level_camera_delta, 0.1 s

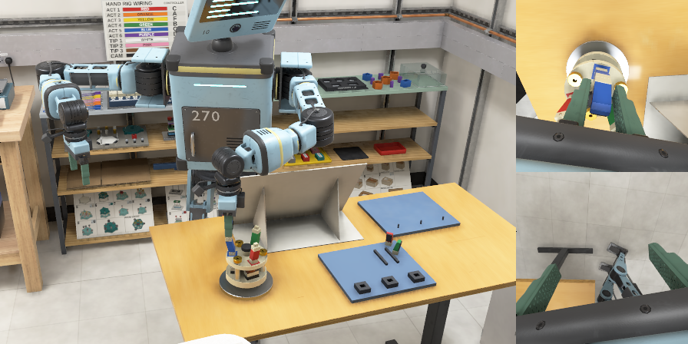R -548 849 1651, -1 100 0, -55 -1 84, 110. L -62 884 1395, 1 100 0, 3 0 100, 28. Base. Camera 1074, 1 45 89, 100 -2 0

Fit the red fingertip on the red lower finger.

R500500500 L500477500
